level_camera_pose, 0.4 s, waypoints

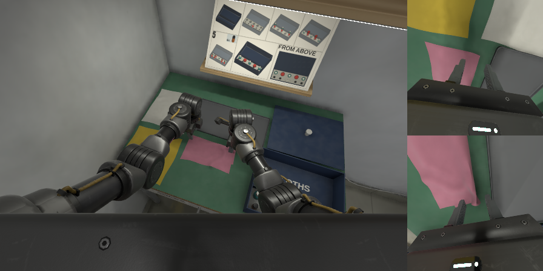R 130 770 393, 0 100 0, 34 0 94, 44. L -51 769 462, 0 100 0, 34 0 94, 44. Base. Head 0 60. Camera 818, 0 87 50, 100 0 0
R533692348500600500534500594044 L487692365500600500534500594044 B500500500 E500500

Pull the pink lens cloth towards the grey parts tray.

R531683344500600500534500594044 L486683361500600500534500594044 E501500
